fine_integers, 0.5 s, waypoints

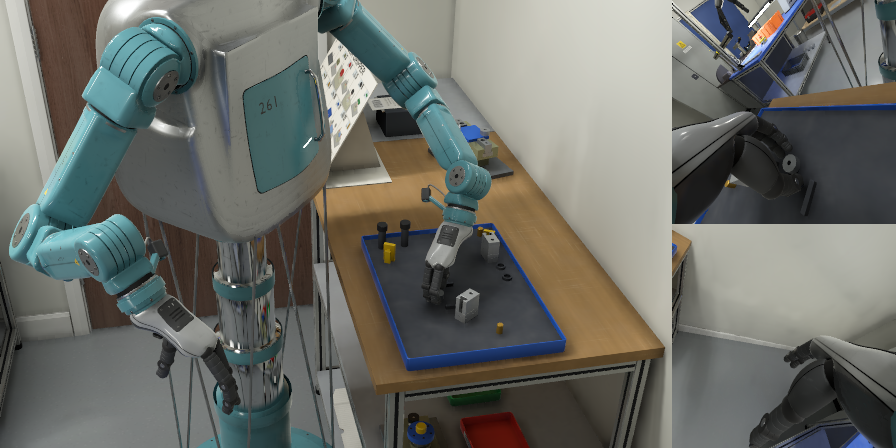R 287 -482 1093, 0 0 -100, 100 0 0, 96, tips 15 -12 123, 21 106 124, 4 106 125. L 365 142 890, 0 0 -100, -10 99 0, 36, tips 15 -22 124, 24 -72 125, 7 -72 126. Base. Camera 910 -1150 1888, -44 73 -52, 86 51 -1
28676,-48208,109322,-22209,-22213,-1,9600,1502,-1201,12308,2122,10563,12425,404,10632,12533,36537,14227,89028,-1648,31364,21,3566,1528,-2155,12391,2355,-7198,12539,650,-7244,12564,0,0,0

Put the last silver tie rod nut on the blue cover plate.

28676,-48211,109328,-22210,-22216,-1,9600,1500,-1198,12308,2123,10560,12426,403,10630,12534,36537,14249,88620,-1649,31345,42,2633,1529,-2555,12491,2355,-6698,12539,651,-6644,12564,-19,-22,4
